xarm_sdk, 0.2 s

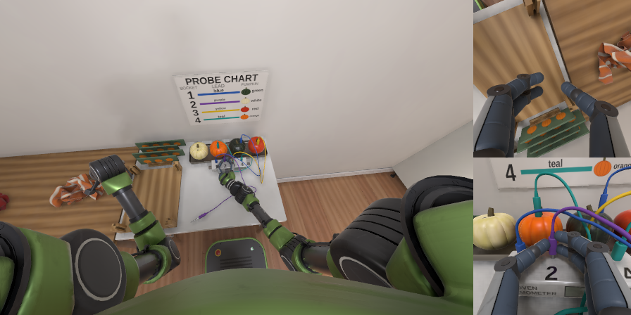R 583 15 923, 100 6 -4, 6 -100 6, 6, tips 0 -11 144, 12 12 146, -12 12 146. L 419 493 1044, 0 20 -98, 45 88 18, 26, tips 0 22 145, 12 -21 147, -12 -21 147. Base. Camera 101 -6 1701, 54 -5 -84, -10 -100 0
right.set_servo_cartesian([582.9, 15.4, 923.1, 122.7, -85.9, 60.8])
right.set_gripper_position(40)
right.move_thumb(0.0, -11.2, 144.4)
right.move_index(11.5, 11.6, 146.3)
right.move_middle(-11.5, 12.0, 146.5)
left.set_servo_cartesian([419.1, 492.5, 1044.0, 169.6, -5.2, 153.9])
left.set_gripper_position(173)
left.move_thumb(0.0, 22.1, 145.3)
left.move_index(11.5, -20.6, 146.8)
left.move_middle(-11.5, -20.6, 146.8)
base.move(0.0, 0.0, 0.0)

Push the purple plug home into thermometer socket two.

right.set_servo_cartesian([582.7, 15.1, 914.2, 125.0, -85.7, 58.4])
right.set_gripper_position(0)
right.move_thumb(0.0, 3.3, 137.7)
right.move_index(11.5, -0.5, 141.2)
right.move_middle(-11.5, -0.9, 141.5)
left.set_servo_cartesian([419.3, 492.6, 1043.8, 169.6, -5.3, 153.9])
left.move_thumb(0.0, 21.6, 146.1)
left.move_index(11.5, -20.9, 146.9)
left.move_middle(-11.5, -20.9, 146.9)
